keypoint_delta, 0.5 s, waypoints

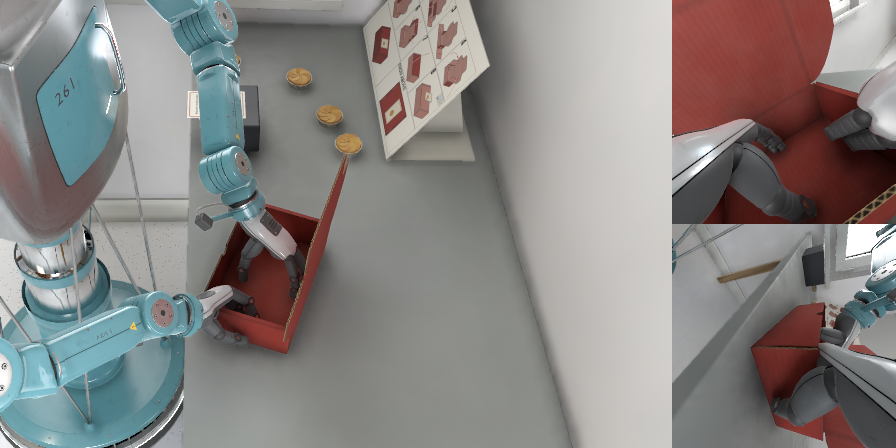R -29 1153 639, 61 77 -18, 28 0 96, 10, tips 13 37 123, 20 61 124, 4 62 124. L 7 1158 750, -6 96 -27, -96 2 29, 81, tips 19 -2 125, 21 -95 126, 7 -101 123. Base. Camera 1956, 9 79 61, 99 -11 0

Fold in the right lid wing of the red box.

R486434488470518473506503547t501478501i501521501m500518501 L499517504490498506499504504t495503500i500500500m497504502 B500500500
